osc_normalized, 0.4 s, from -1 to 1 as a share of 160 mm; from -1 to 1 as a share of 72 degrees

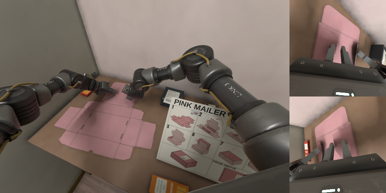R 695 -42 43, 68 12 -72, -39 -78 -50, 24. L 750 70 39, 30 -62 -72, -40 -77 50, 20. Base. Camera 125 -17 594, 68 -15 -72, -22 -98 0

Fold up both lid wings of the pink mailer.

[0.030, 0.052, -0.020, 0.002, -0.002, 0.018, 0.63, 0.015, 0.060, -0.024, -0.003, 0.001, 0.021, 0.62, 0.000, 0.000, 0.000]
